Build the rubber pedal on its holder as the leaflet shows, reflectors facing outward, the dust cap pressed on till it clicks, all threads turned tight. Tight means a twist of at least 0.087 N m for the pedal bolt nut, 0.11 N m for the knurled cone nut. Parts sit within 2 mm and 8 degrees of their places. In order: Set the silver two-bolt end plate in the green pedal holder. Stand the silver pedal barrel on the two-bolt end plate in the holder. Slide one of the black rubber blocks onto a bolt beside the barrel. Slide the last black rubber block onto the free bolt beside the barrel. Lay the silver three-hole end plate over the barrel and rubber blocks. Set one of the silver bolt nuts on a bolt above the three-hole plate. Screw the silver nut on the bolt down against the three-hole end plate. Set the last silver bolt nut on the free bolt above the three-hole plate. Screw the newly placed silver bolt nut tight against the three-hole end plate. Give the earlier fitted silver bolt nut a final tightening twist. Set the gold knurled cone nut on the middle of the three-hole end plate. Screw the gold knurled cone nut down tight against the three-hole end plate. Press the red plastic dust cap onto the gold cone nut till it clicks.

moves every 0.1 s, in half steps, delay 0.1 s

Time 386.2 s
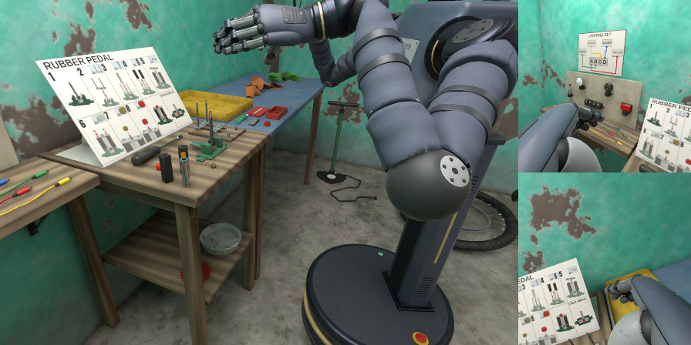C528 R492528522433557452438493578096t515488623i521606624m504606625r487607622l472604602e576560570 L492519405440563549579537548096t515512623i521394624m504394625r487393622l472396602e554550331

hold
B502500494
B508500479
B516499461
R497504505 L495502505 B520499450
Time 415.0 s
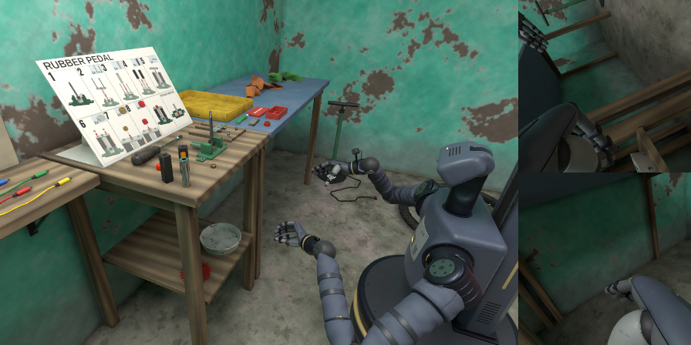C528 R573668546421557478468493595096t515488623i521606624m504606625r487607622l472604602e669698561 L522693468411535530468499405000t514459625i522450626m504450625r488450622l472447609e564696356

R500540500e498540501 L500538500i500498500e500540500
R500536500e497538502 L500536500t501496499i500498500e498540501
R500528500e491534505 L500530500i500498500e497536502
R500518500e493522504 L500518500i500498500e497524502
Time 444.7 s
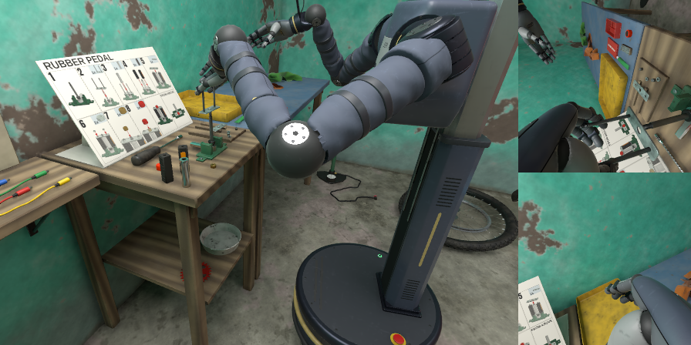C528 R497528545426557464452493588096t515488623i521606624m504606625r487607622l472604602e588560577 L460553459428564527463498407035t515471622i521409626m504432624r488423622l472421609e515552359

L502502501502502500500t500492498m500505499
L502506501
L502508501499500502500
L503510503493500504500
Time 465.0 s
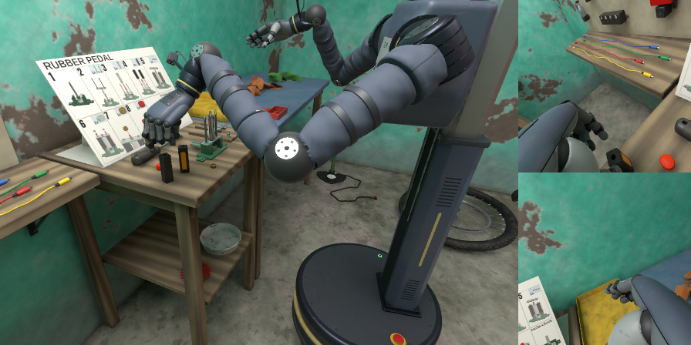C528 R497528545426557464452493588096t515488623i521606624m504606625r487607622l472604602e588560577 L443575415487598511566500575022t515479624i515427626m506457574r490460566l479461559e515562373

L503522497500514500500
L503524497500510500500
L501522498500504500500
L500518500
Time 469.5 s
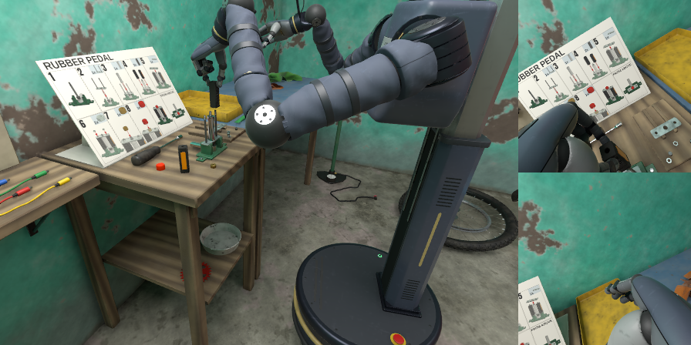C528 R497528545426557464452493588096t515488623i521606624m504606625r487607622l472604602e588560577 L468548466507599516592500461009t515471624i515437625m507455563r490458556l478458551e505552389

L500500500
hold
hold
L500502498
L498504499
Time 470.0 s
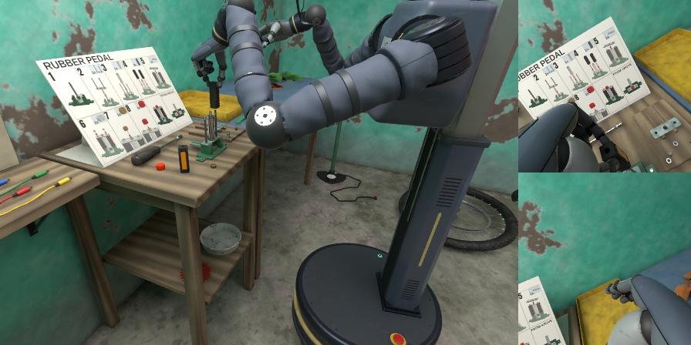C528 R497528545426557464452493588096t515488623i521606624m504606625r487607622l472604602e588560577 L468548466507598516592500461009t515471624i515437625m507455563r490458556l478458551e505552389

L498506499
L500506500
L500506500
L500506500
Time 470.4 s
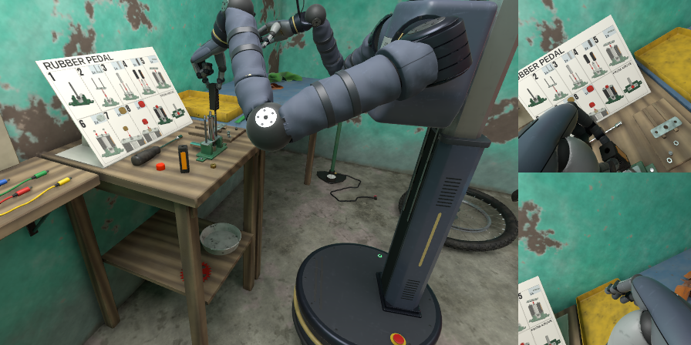C528 R497528545426557464452493588096t515488623i521606624m504606625r487607622l472604602e588560577 L467550466507598516592500461009t515471624i515437625m507455563r490458556l478458551e506553389

L500508500
L500510500
L500510500
hold
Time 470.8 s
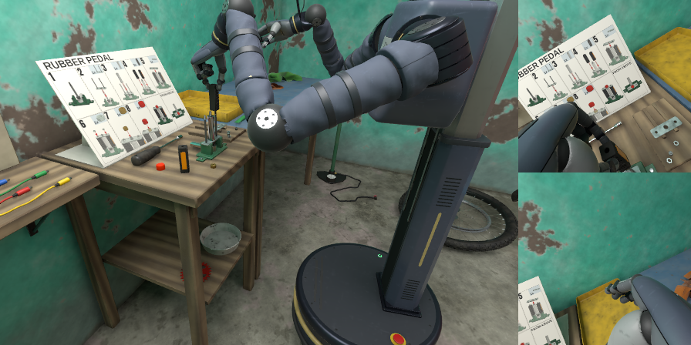C528 R497528545426557464452493588096t515488623i521606624m504606625r487607622l472604602e588560577 L467551466506598517592501461009t516470624i515437625m507455563r490458556l478458551e506553389

hold
L500498498500500500500
L500488498
L500490500
hold
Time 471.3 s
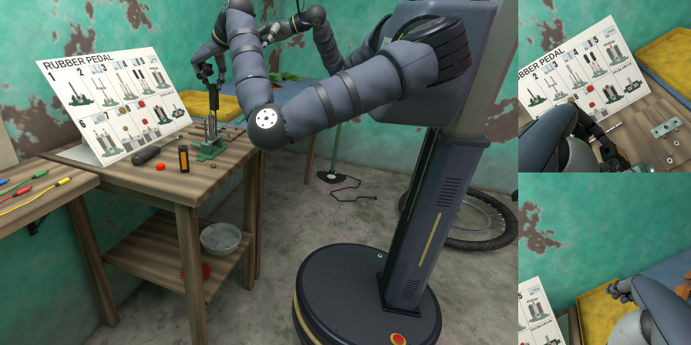C528 R497528545426557464452493588096t515488623i521606624m504606625r487607622l472604602e588560577 L467550466506598516592501461009t515471624i515437625m507455563r490458556l478458551e506553389

hold
L500498500
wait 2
L500500500
L500502500
L500504500
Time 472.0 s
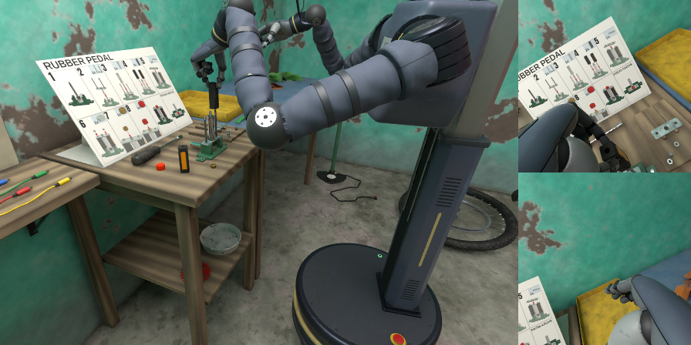C528 R497528545426557464452493588096t515488623i521606624m504606625r487607622l472604602e588560577 L467549466506598517592501461009t515471624i515437625m507455563r490458556l478458551e506553389

L500506498
L500506498
L500508500
L500508500
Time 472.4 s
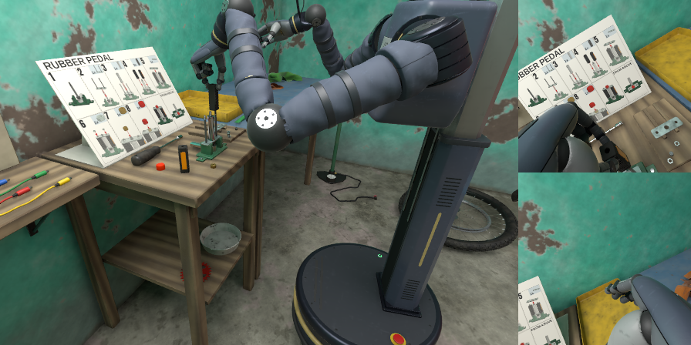C528 R497528545426557464452493588096t515488623i521606624m504606625r487607622l472604602e588560577 L467550466506598516592501461009t515471624i515437625m507455563r490458556l478458551e506553389

L500512500
hold
hold
hold
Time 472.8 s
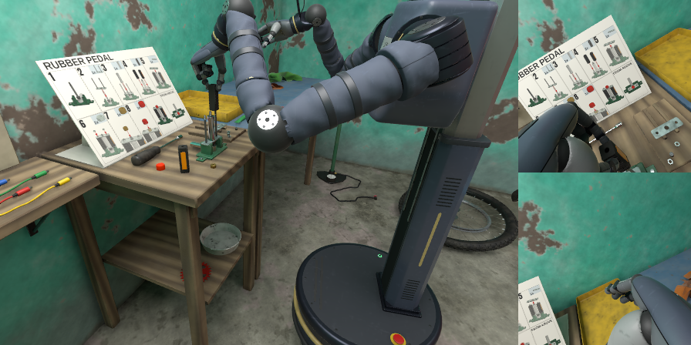C528 R497528545426557464452493588096t515488623i521606624m504606625r487607622l472604602e588560577 L467551466506598517592501461009t516470624i515437625m507455563r490458556l478458551e506554388

L502504500
L502498500
L500494500500502500500
L500490500502502501500
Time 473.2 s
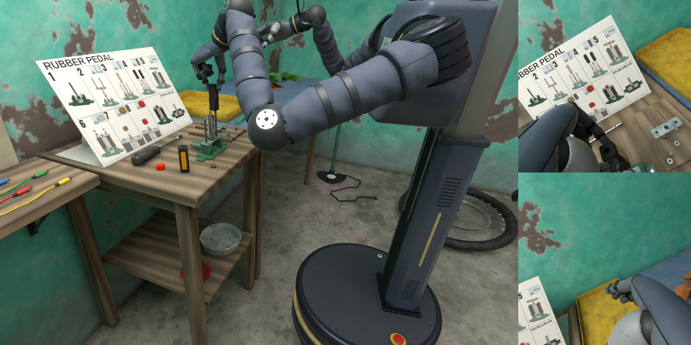C528 R497528545426557464452493588096t515488623i521606624m504606625r487607622l472604602e588560577 L467550466506598516592501461009t516471624i515437625m507455563r490458556l478458551e506554388

hold
hold
hold
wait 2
L500502500498500500500
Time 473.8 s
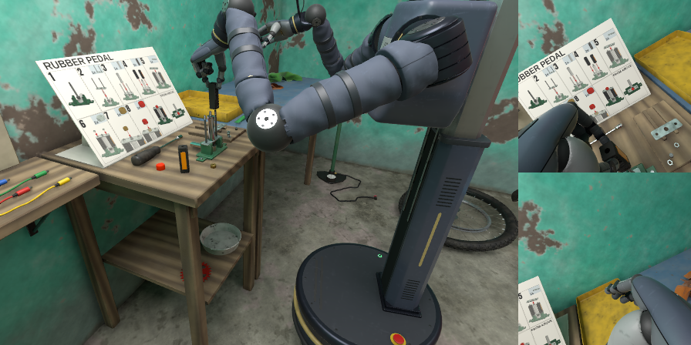C528 R497528545426557464452493588096t515488623i521606624m504606625r487607622l472604602e588560577 L467549466506598518592502460009t516471624i515437625m507455563r490458556l478458551e506553388

L500504500
L500506500
L500506500
L500506500
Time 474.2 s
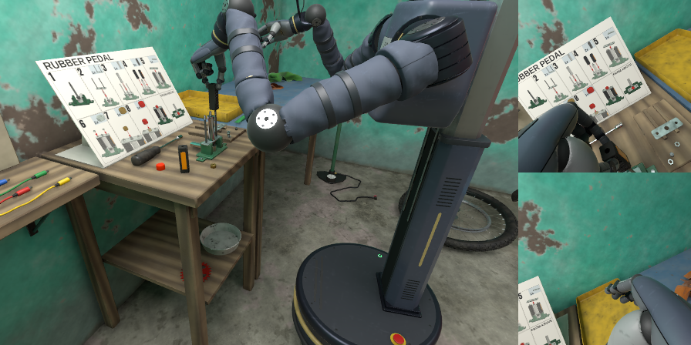C528 R497528545426557464452493588096t515488623i521606624m504606625r487607622l472604602e588560577 L467550466505598517592502460009t516471624i515437625m507455563r490458556l478458551e506553388

L500510500t500490497r500499499
L500512500
hold
hold
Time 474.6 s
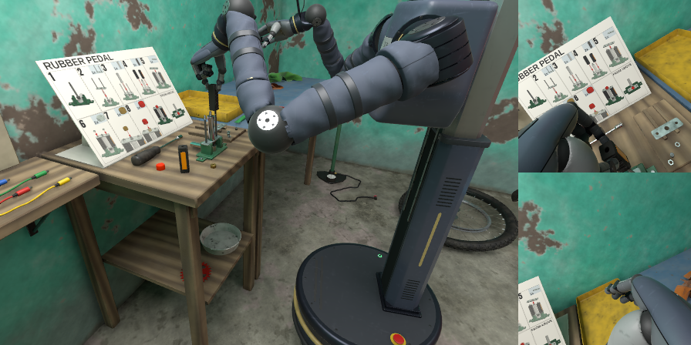C528 R497528545426557464452493588096t515488623i521606624m504606625r487607622l472604602e588560577 L467551466505598517592502460009t516470624i515437625m507455563r490457556l478458551e506554388

L500510498
hold
hold
hold
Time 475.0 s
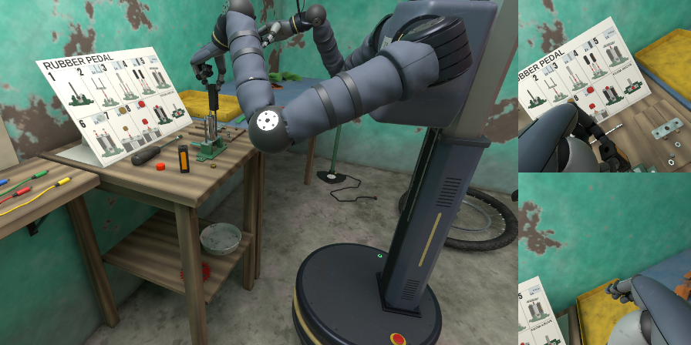C528 R497528545426557464452493588096t515488623i521606624m504606625r487607622l472604602e588560577 L467551466505598517592502460009t516470624i515437625m507455563r490457556l478458551e506554388

L502504500
L502500500500500500500
L502494500500500502500
L502490500500498502500
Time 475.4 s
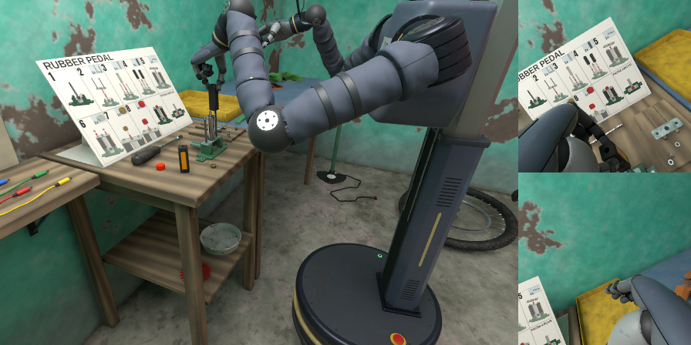C528 R497528545426557464452493588096t515488623i521606624m504606625r487607622l472604602e588560577 L467550466505598517592503460009t515470624i515437625m507455563r490457556l478458551e506554388

L502492500
L502496500
hold
hold
L500500500
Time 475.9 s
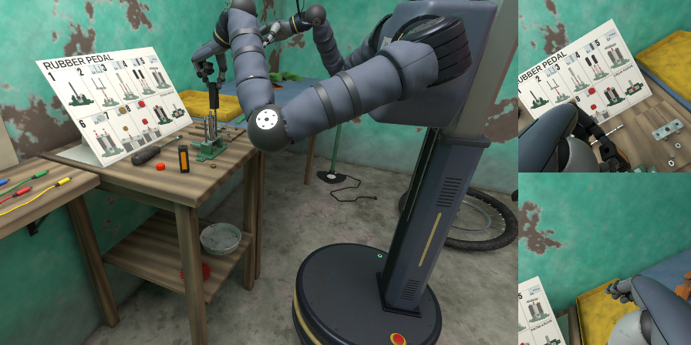C528 R497528545426557464452493588096t515488623i521606624m504606625r487607622l472604602e588560577 L467549466504598517592503461009t515470624i515437625m507455563r490457556l478458551e506554388

L500502500500498500500
L500504500
L500506500
L500506500
L500508498
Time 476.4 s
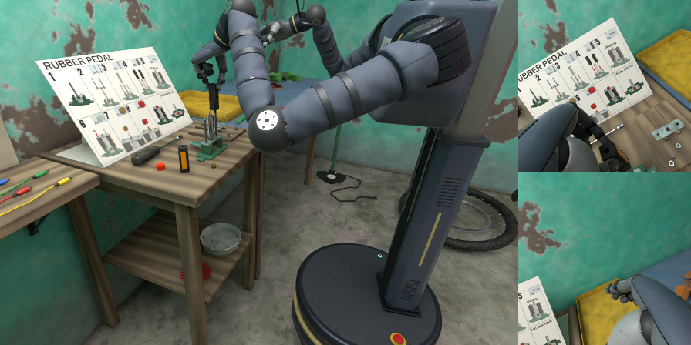C528 R497528545426557464452493588096t515488623i521606624m504606625r487607622l472604602e588560577 L467550466504598517592503462009t515470624i515437625m507455563r490457556l478458551e506554388

L500508498
L500510500
L500512500
hold
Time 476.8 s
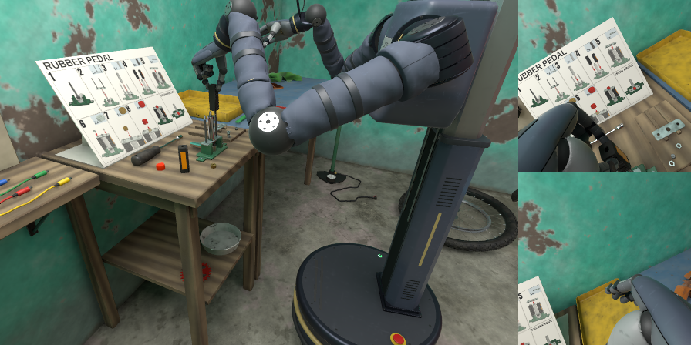C528 R497528545426557464452493588096t515488623i521606624m504606625r487607622l472604602e588560577 L467551466503598518592504462009t515470624i515437625m507455563r490457556l478458551e507555388

hold
L500500500500500500500
L502490500
L502490500
hold
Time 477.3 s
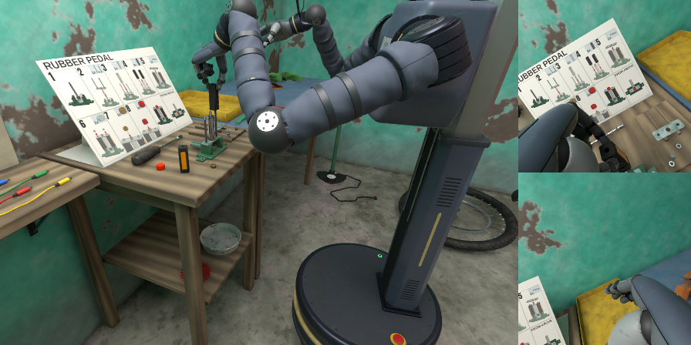C528 R497528545426557464452493588096t515488623i521606624m504606625r487607622l472604602e588560577 L467550466503598518592504462009t515470624i515437625m507455563r490457556l478458551e507554388

hold
L500498500
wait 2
L500500500
L500502500
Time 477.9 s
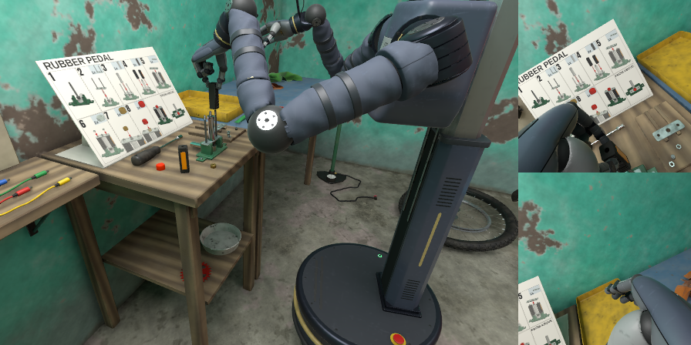C528 R497528545426557464452493588096t515488623i521606624m504606625r487607622l472604602e588560577 L467549466503598518592504462009t515470624i515437625m507455563r490457556l478458551e506554388

L500504500
L500506500
L500506500
L500508500
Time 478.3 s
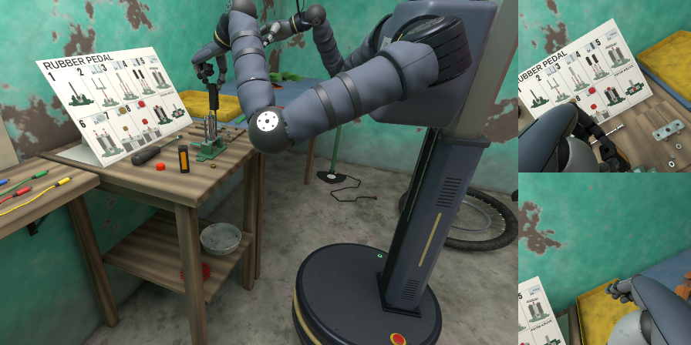C528 R497528545426557464452493588096t515488623i521606624m504606625r487607622l472604602e588560577 L467550466503598518592504462009t515470624i515437625m507455563r490457556l478458551e507554388

L500508498
L500510498
L500512500
hold
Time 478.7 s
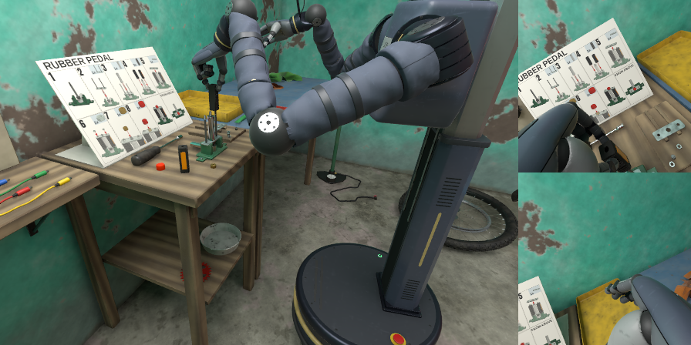C528 R497528545426557464452493588096t515488623i521606624m504606625r487607622l472604602e588560577 L467551466503598518592505462009t515470624i515437625m507455563r490457556l478458551e507555388

L500510500
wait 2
L500504500
L500498500
L500494500500500500500
L502490500
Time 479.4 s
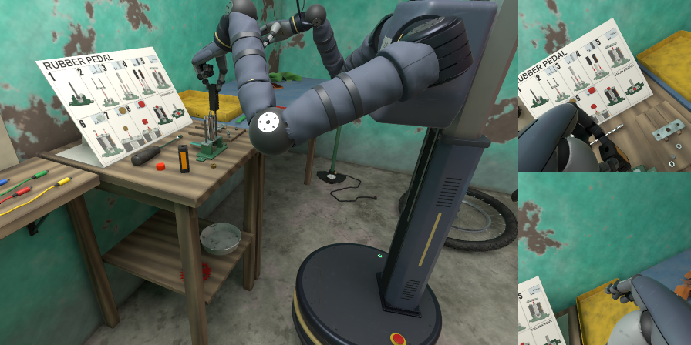C528 R497528545426557464452493588096t515488623i521606624m504606625r487607622l472604602e588560577 L467551466503598518592504462009t515470624i515437625m507455563r490457556l478458551e507555388

hold
hold
hold
hold
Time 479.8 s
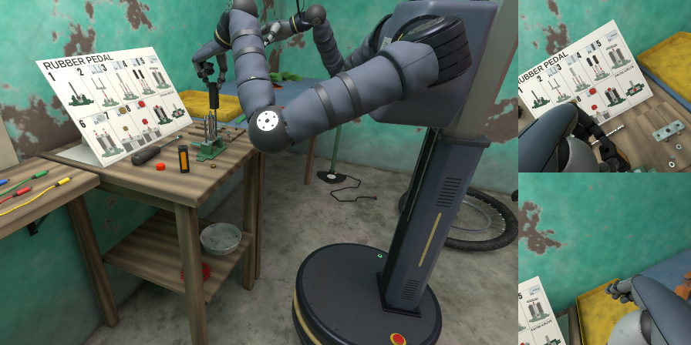C528 R497528545426557464452493588096t515488623i521606624m504606625r487607622l472604602e588560577 L467549466503598518592504462009t515470624i515437625m507455563r490457556l478458551e507554388

L498500500
L498502500500500498500
L500504500
L500506500
L500506498
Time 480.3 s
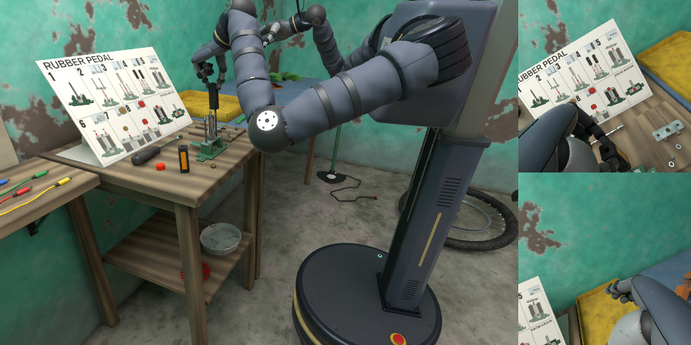C528 R497528545426557464452493588096t515488623i521606624m504606625r487607622l472604602e588560577 L467550466504598518592504462009t515470624i515437625m507455563r490457556l478458551e506554388

L500506498
L500508500
L500512500
L500512500
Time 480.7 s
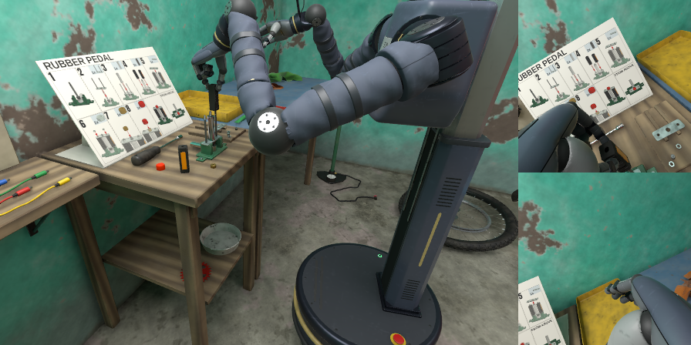C528 R497528545426557464452493588096t515488623i521606624m504606625r487607622l472604602e588560577 L467551466503598518592504462009t515470624i515437625m507455563r490457556l478458551e507555388

hold
hold
L500506500
L502500500498500500500
L502494500
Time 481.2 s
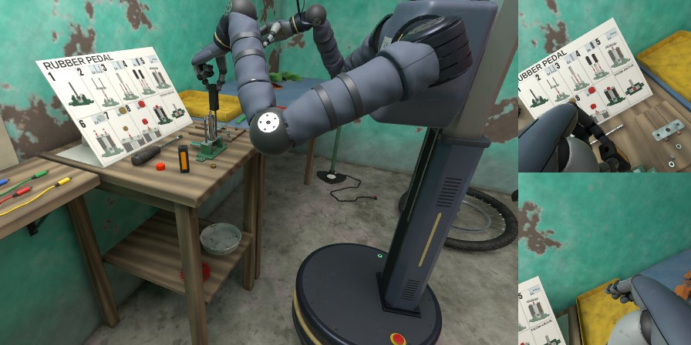C528 R497528545426557464452493588096t515488623i521606624m504606625r487607622l472604602e588560577 L467551466503598518592504462009t515470624i515437625m507455563r490457556l478458551e507555388

L500490500500500502500
hold
L502496500
hold
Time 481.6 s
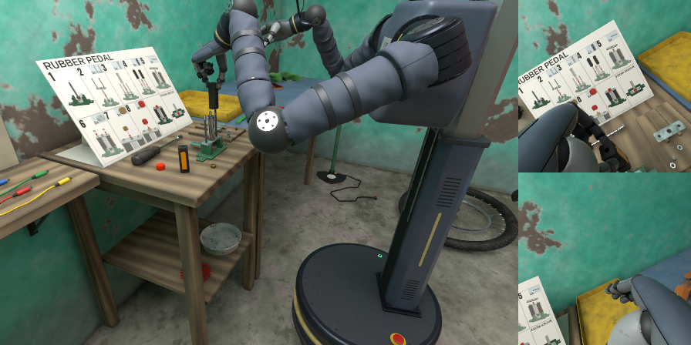C528 R497528545426557464452493588096t515488623i521606624m504606625r487607622l472604602e588560577 L467549466502598518592505462009t515470624i515437625m507455563r490457556l478458551e507554388

hold
hold
L500500500500500498500
hold
L500502500
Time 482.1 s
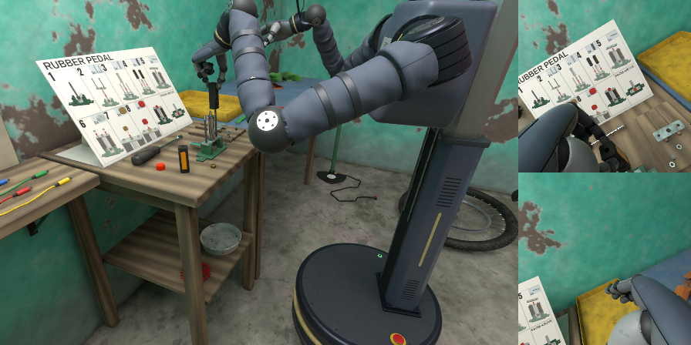C528 R497528545426557464452493588096t515488623i521606624m504606625r487607622l472604602e588560577 L467549466503598518592504462009t515470624i515437625m507455563r490457556l478458551e506554388

hold
L500504498500498500500
L500504500
L500506500
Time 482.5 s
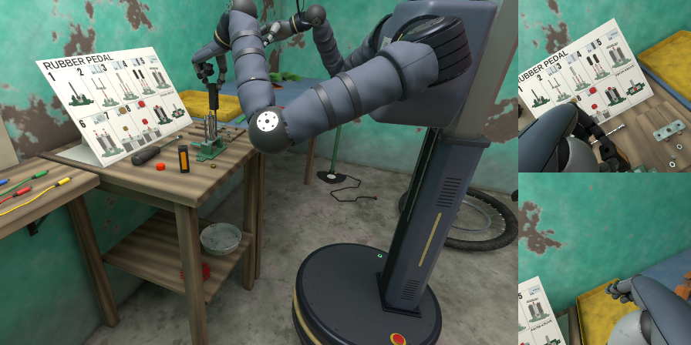C528 R497528545426557464452493588096t515488623i521606624m504606625r487607622l472604602e588560577 L467550466503598518593504463009t515470624i515437625m507455563r490457556l478458551e507554388

L500506500
L500508500
L500512500
hold
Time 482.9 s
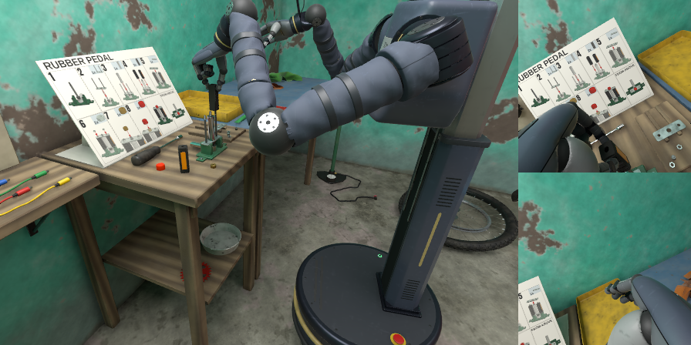C528 R497528545426557464452493588096t515488623i521606624m504606625r487607622l472604602e588560577 L467551466502598518593505463009t515470624i515437625m507455563r490457556l478458551e507555388

hold
hold
L500504498
L500500498
L502496500
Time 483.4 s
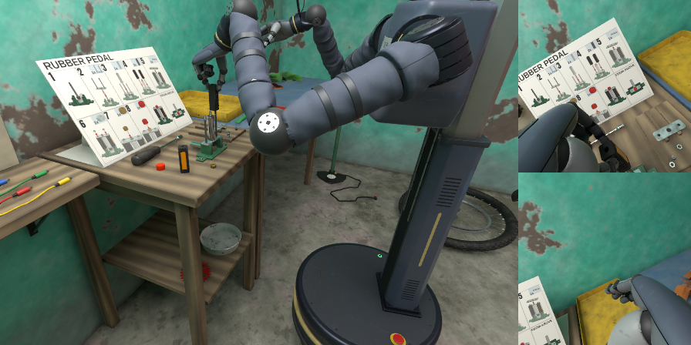C528 R497528545426557464452493588096t515488623i521606624m504606625r487607622l472604602e588560577 L467551466502598518593505463009t515470624i515437625m507455563r490457556l478458551e507555388

L504494499502502500500
L504496499502502501500
hold
hold
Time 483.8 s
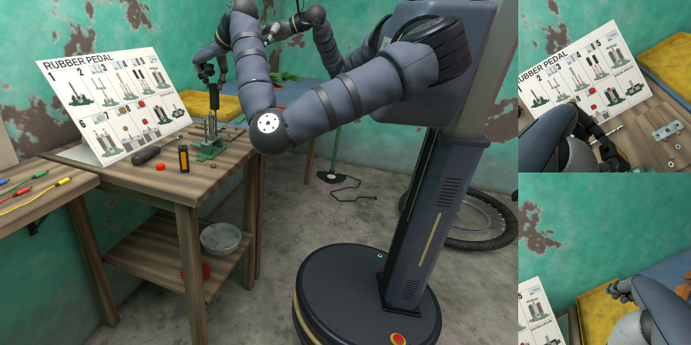C528 R497528545426557464452493588096t515488623i521606624m504606625r487607622l472604602e588560577 L468550466502598519592505462009t515470624i515437625m507455563r490457556l478458551e507555388

hold
L500500500500500498500
hold
L500500500
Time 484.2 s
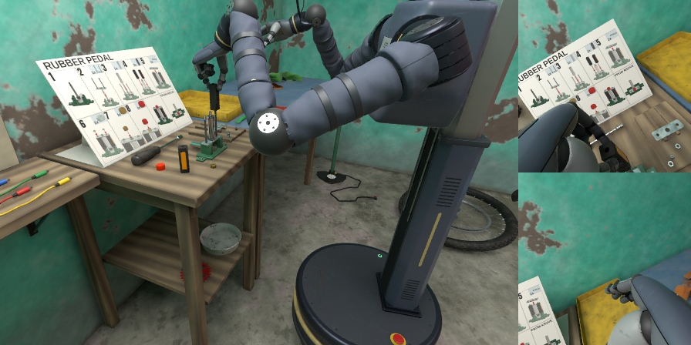C528 R497528545426557464452493588096t515488623i521606624m504606625r487607622l472604602e588560577 L468550466503598519592504462009t515470624i515437625m507455563r490457556l478458551e507555388

L498502500498500500500
L500504500
L500506500
L500508500
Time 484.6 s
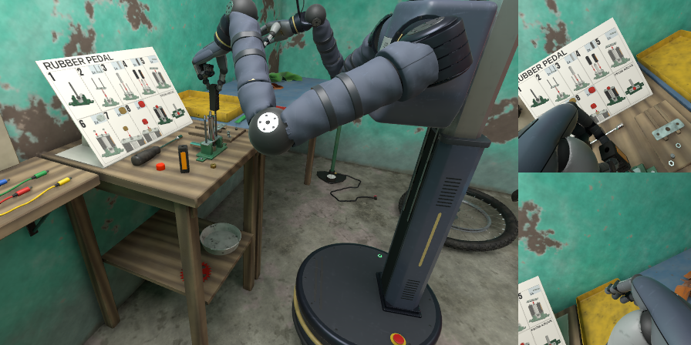C528 R497528545426557464452493588096t515488623i521606624m504606625r487607622l472604602e588560577 L468551466503598518592504462009t515470624i515437625m507455563r490457556l478458551e507555388

L500512500
hold
hold
hold
L500504498
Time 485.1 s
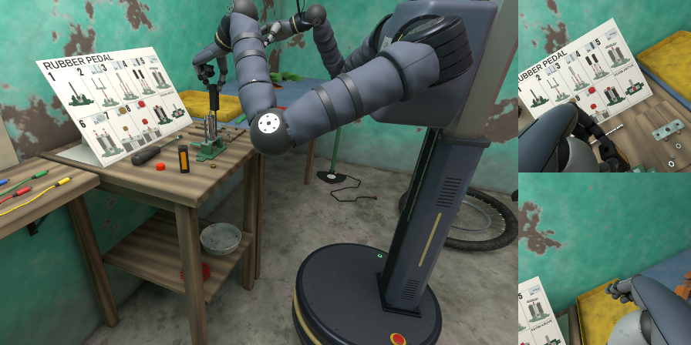C528 R497528545426557464452493588096t515488623i521606624m504606625r487607622l472604602e588560577 L468551466502598518592505462009t515470623i515437625m507455563r490457556l478458551e507555388

L501498498
L502496500502500500500t500492498i502511497
L504496501e501498494
Le500496492
